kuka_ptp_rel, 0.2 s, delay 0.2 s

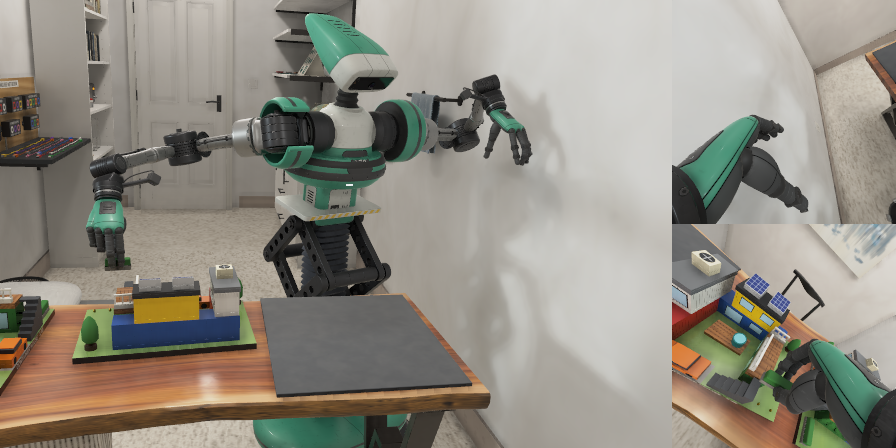R joints 112 145 -101 97 97 -58 -33, 143 -687 902, 0 2 -100, 95 -32 0, 11, tips 15 33 124, 24 59 125, 6 59 126, -10 43 56, -22 41 51. L joints -37 80 80 136 89 -90 36, 360 328 1125, 0 -1 -100, -100 1 0, 96, tips 15 12 123, 21 -106 124, 4 -106 125, -13 -107 122, -28 -104 102. Torso joints 250. Base. Camera 1434 -1003 1336, -79 56 -25, 57 82 5

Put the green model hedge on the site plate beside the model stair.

R: PTP_REL {A1 2.29, A2 -0.47, A3 -3.84, A4 -3.96, A5 0.91, A6 1.87, A7 -4.20}
R: GRIP(0.0)
L: PTP_REL {A1 -0.15, A2 -0.12, A3 -0.18, A4 0.07, A5 -0.18, A6 0.18, A7 -0.04}
SET_torso({t1 1.2})
